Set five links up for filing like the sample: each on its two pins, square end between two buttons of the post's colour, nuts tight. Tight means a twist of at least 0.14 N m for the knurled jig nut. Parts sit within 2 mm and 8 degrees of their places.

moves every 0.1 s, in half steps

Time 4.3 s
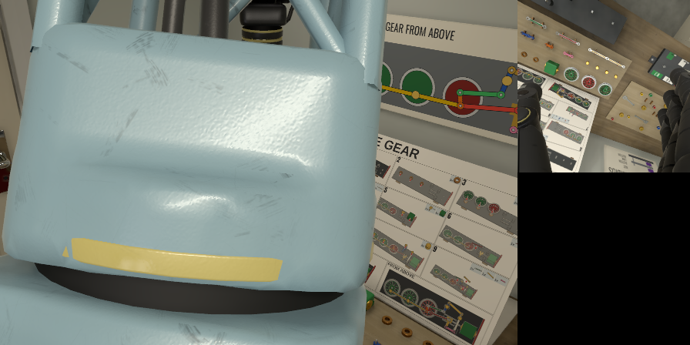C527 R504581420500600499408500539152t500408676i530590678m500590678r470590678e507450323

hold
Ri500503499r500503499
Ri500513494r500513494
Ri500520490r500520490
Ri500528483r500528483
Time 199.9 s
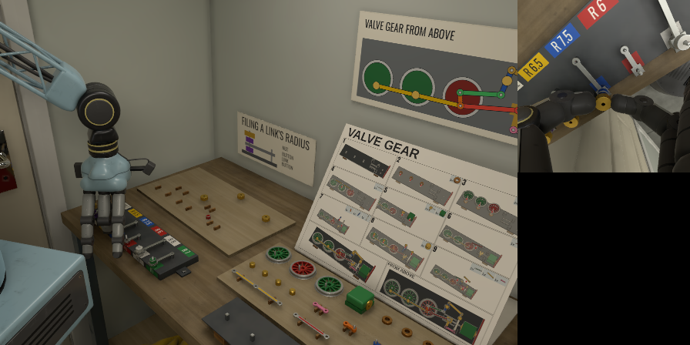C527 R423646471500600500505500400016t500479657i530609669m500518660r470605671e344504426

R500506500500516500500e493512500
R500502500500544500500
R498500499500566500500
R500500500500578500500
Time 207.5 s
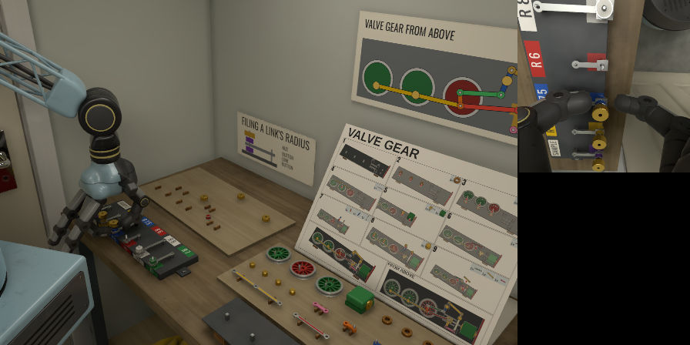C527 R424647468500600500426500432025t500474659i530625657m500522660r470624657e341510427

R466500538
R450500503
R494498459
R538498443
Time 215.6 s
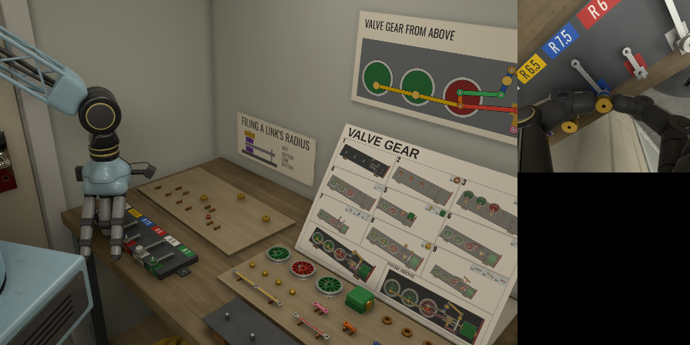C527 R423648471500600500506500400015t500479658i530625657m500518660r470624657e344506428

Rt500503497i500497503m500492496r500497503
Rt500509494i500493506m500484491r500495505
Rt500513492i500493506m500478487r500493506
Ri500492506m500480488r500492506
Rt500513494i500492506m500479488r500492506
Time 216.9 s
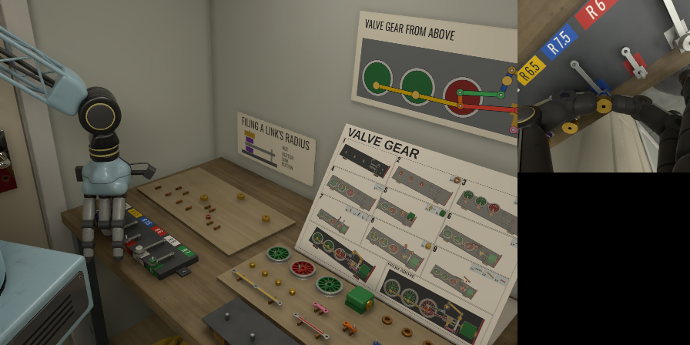C527 R423648471500600500502500400012t500481657i530599675m500516659r470599675e344506428

R500498500500528500500
R500498500500542500500i500498501r500498501
R500498500500554500500
R500498500500558500500e488514497
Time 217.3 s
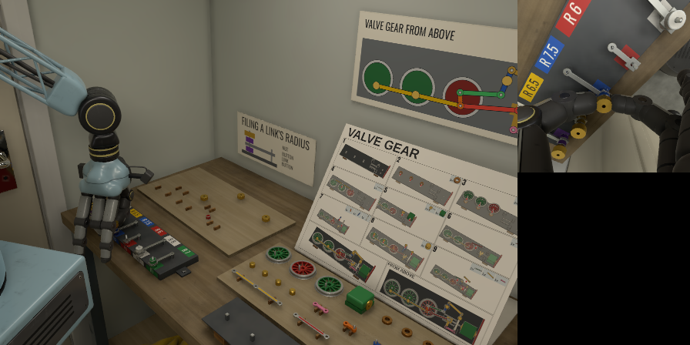C527 R423648471500600500479500402012t500481657i530598675m500517659r470598675e343507427

R500498500500558500500
R500498500500560500500
R500498500500560500500
R500498500500560500500e488514497
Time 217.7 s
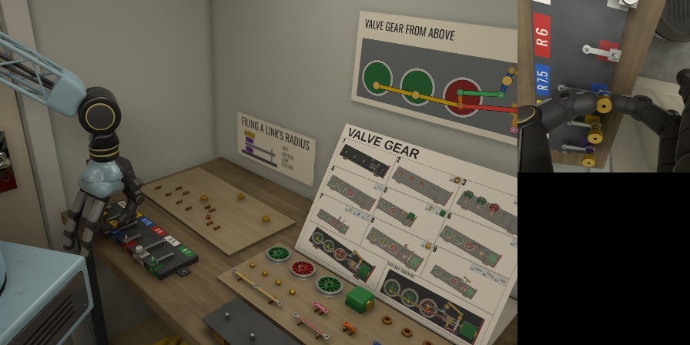C527 R423648471500600500439500421012t500481657i530597676m500517659r470597676e341510427

R499498502500558500500
R499498502500558500500
R500498500500560500500
R501498503500560500500
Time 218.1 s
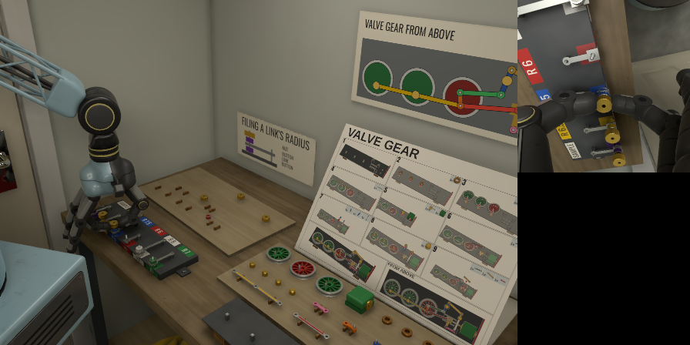C527 R422648471500600500409500459012t500481657i530597676m500517660r470597676e339512427

R501498503500558500500e489514498
R501498503500546500500
R499500502498530499500
R501500503500522500500
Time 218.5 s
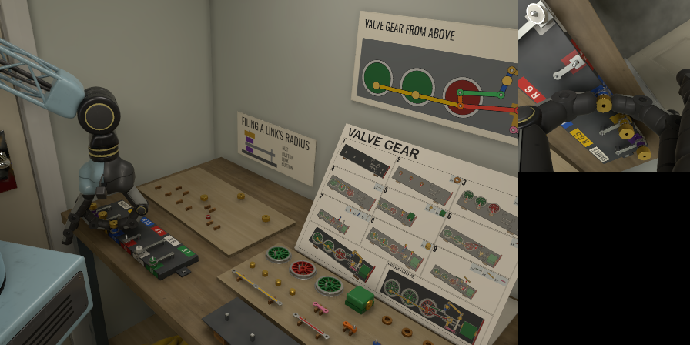C527 R422648471500600500401500489012t500481658i530597676m500517660r470597676e337514426

R500500500502492501500
hold
hold
hold
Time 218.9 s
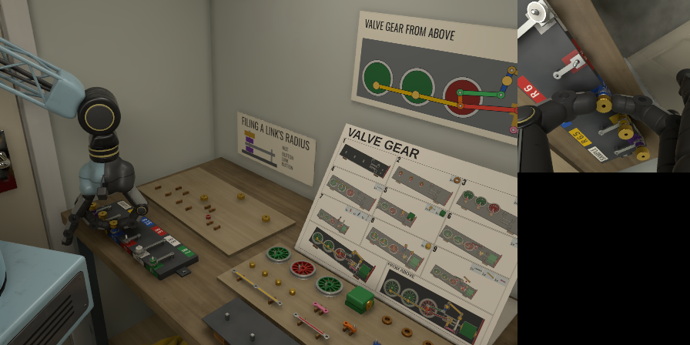C527 R422648471499600501401500487012t500481657i530597676m500517660r470597676e338514427

hold
Rt500506497m500488494
Rt500499500m500499500
Rm500500501
Rm500501500
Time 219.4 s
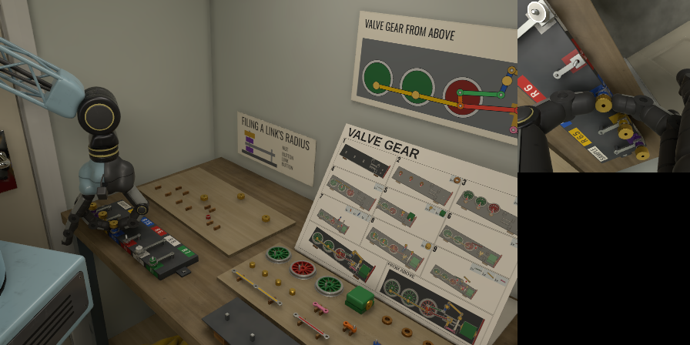C527 R422648471499600501401500487016t500479658i530597676m500518661r470597676e338514427

Rt500500499
Rt500499500m500500499
Rt500496500m500503499
Rt500495500m500504499
hold
Rt500499500i500511494m500502500r500511494
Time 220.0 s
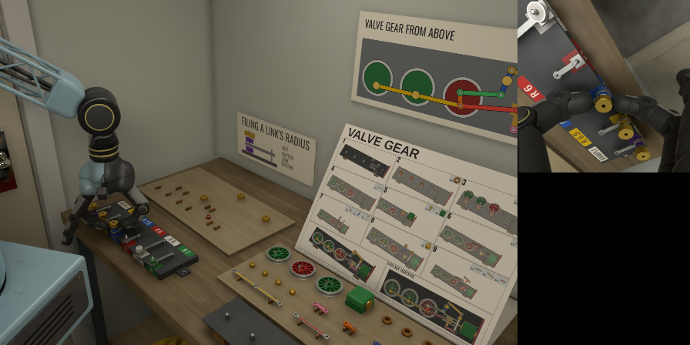C527 R422648471499600501401500487024t500475658i530597676m500522659r470597676e338514427

Ri500516490r500516490
Ri500516490r500516490
R502490501i500515489r500514490
R502476501i500513490r500512490
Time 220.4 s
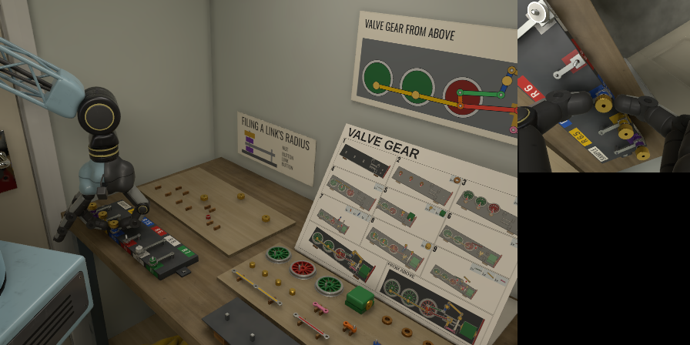C527 R422648471499600501401500487024t500475657i530613666m500523659r470613666e338513426

R511464504r500509492
R531458511498502499500r500506495
R558464524498506499500i500502498e532498525
R583478537500508500500e550514550
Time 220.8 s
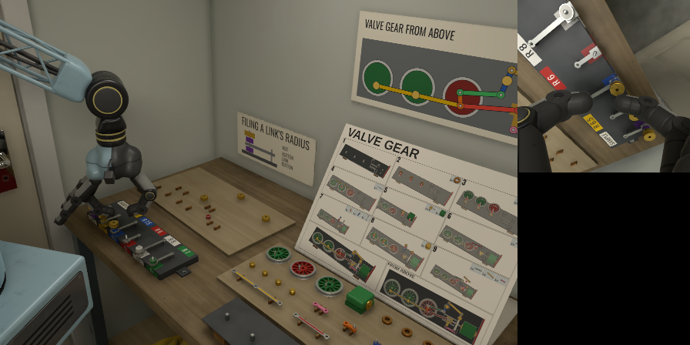C527 R429639474500600500401500489024t500475658i530623658m500523659r470625657e341510428

R598492543500510500500i500501499
R607498546500510500500
R610500545500510500500
R610500545501512498500
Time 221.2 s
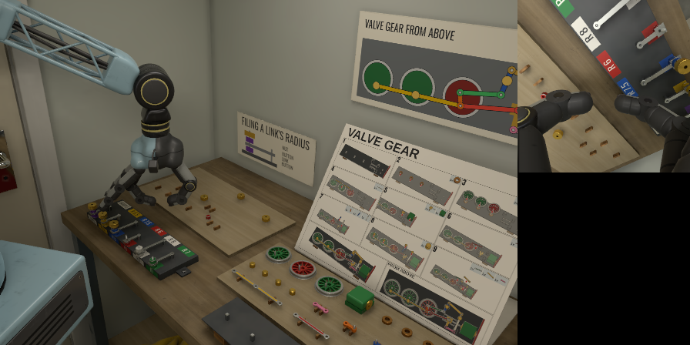C527 R448638482500600500400500495024t500475658i530624657m500523659r470625657e358515442

R603504541501512498500
R592514537501508498500
R571526529500506500500e557540538
R545538519501504498500
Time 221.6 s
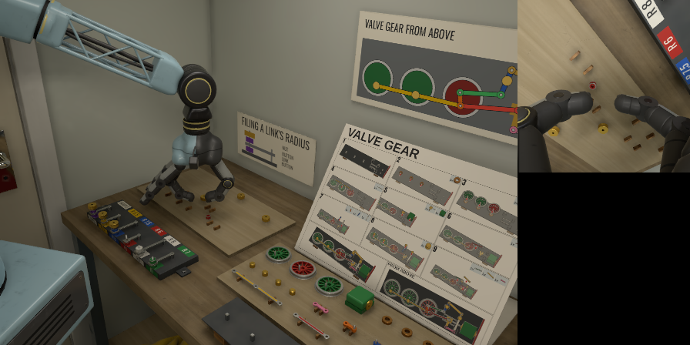C527 R469640491500600499400500502024t500475658i530624657m500523659r470625657e374522452

R522536510501502498500
R507524504
R500514500
hold
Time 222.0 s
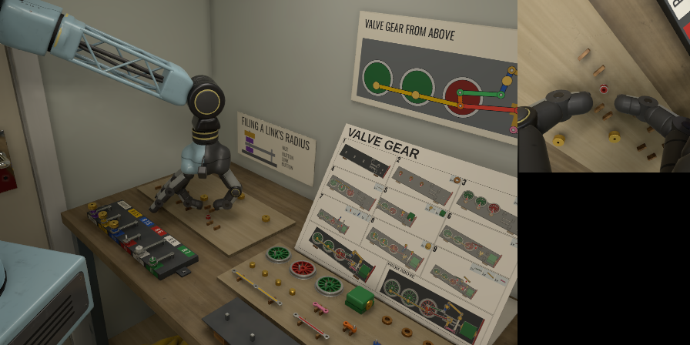C527 R473647493500600499400500504024t500475658i530624657m500523659r470624657e377527455

hold
hold
R501508498t500503500m500497500
R500516500502500501500t500505500m500496500
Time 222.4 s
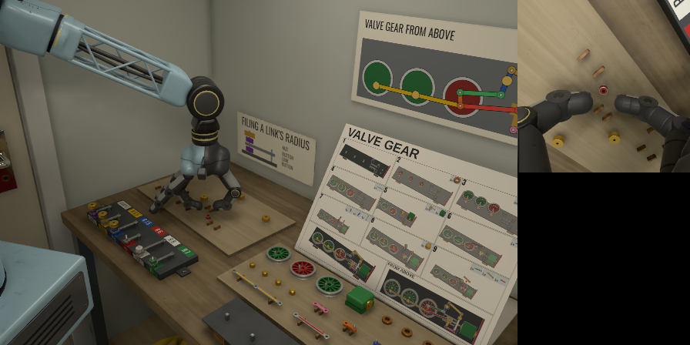C527 R473648492500600499400500504023t500476658i530624657m500522659r470624657e377527455

R500520500
R501518498t500499500m500500501
R501516498t500502499i500497502m500495498r500497502
R500510500t500499500i500501500m500499500r500501500
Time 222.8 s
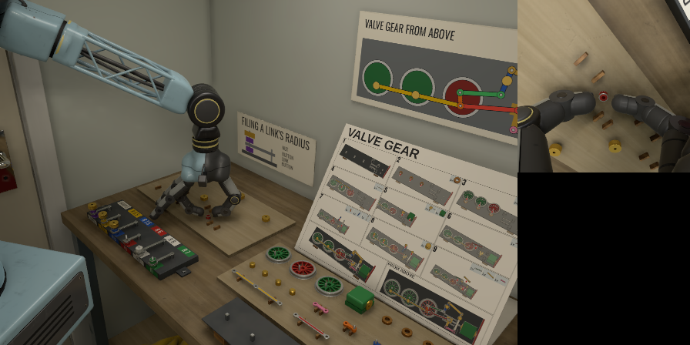C527 R473651492500600500400500504018t500478658i530624657m500519660r470624657e378529456

Rr500501499
Rt500504499i500498502m500494498r500498502
Rt500501501i500501500m500500501r500501499
Rt500501500i500500501m500499500r500501500
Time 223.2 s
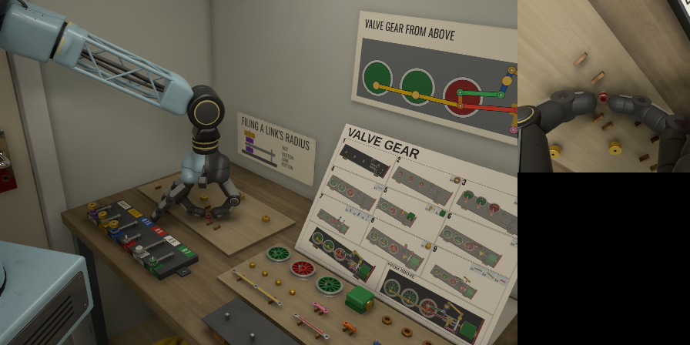C527 R473652492500600500400500504012t500480658i530624657m500516659r470624657e378529456

Rt500501501i500502499m500501502
Rt500504500m500496501
Rt500505500
Rt500505500m500495500
Rt500504500m500495500
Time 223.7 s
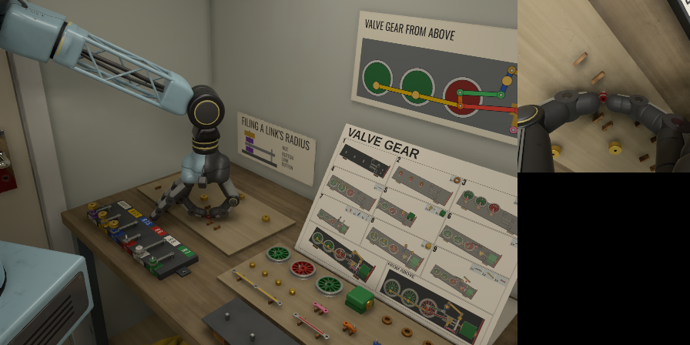C527 R473652492500600500400500504004t500484658i530625657m500512660r470625657e378529456

Rt500504500m500495500
Rt500500499i500499501m500497498r500499501
Rt500501498i500493506m500496497r500494505
R500500500r500493506
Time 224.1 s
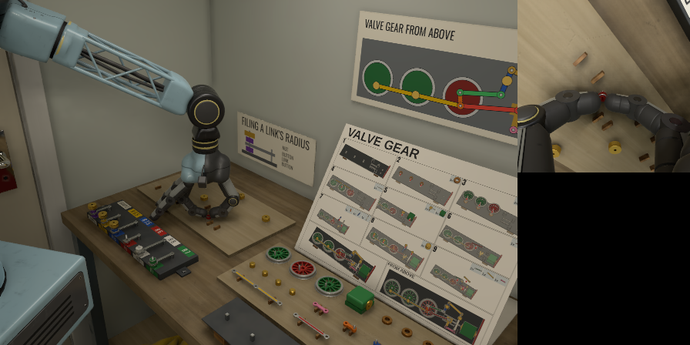C527 R473652492500600500400500504003t500484659i530624657m500511661r470624658e378529456

R500482500t500504498i500492506m500495498r500492506
R498464496i500492506r500492506
R485446487i500492506r500492506
R467440474i500492505r500492505
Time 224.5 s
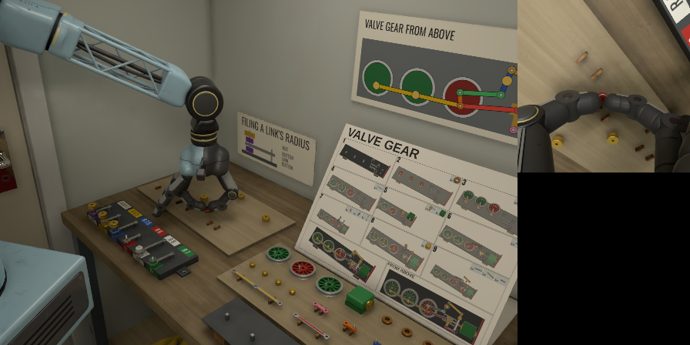C527 R472645491500600500400500504003t500484658i530613666m500511661r470613666e376524454

R442448460e438454459
R424466444e426462452
R414484436i500498502r500497502e422466448
R411494434e423470446
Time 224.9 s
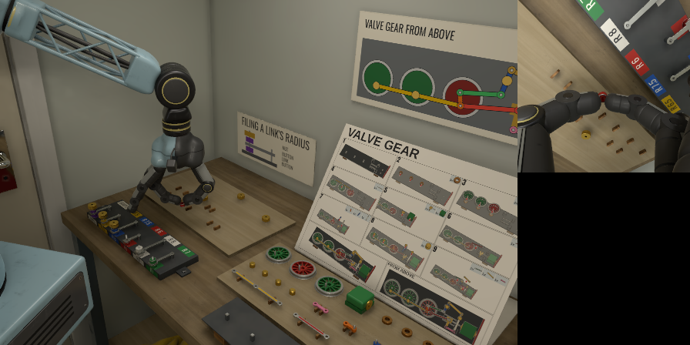C527 R457637480500600501400500504003t500485658i530607670m500511661r470607670e361515444

R410500432
R411502434i500500499
R420504439
R432506449
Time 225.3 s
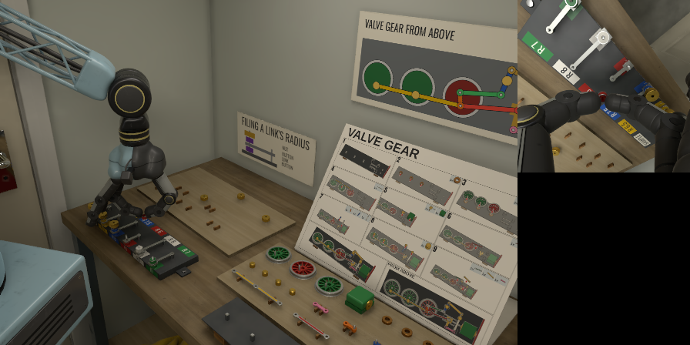C527 R439638466500600501400500504003t500485658i530606670m500511661r470605671e346509431

R454512464i500499501e461500468
R473518479e478510487
R488518493
R497512498
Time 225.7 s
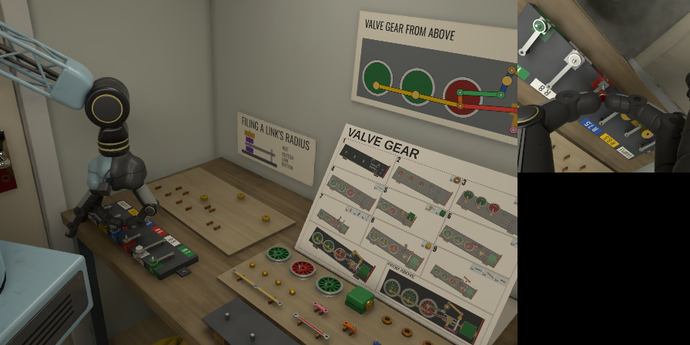C527 R431641461500600500400500504003t500485658i530605671m500511661r470605671e340509426

hold
hold
hold
R500502500
R500508500
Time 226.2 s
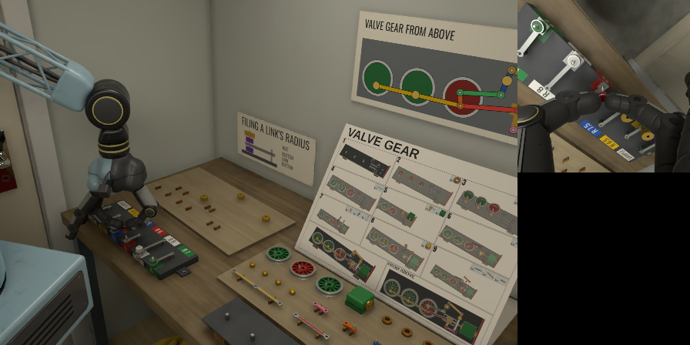C527 R431642461500600500400500504003t500485658i530605671m500511661r470605671e340510427

R500512500
R500512500
R500510500
R500510500
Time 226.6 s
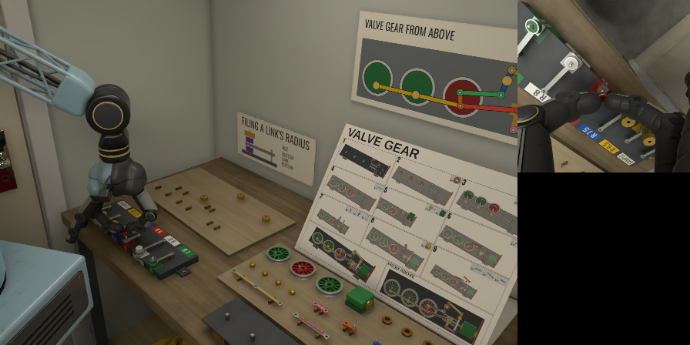C527 R431644461500600500400500504003t500485658i530605671m500511661r470605671e341511428

R500510500
R502510501
R502512501
R500512500
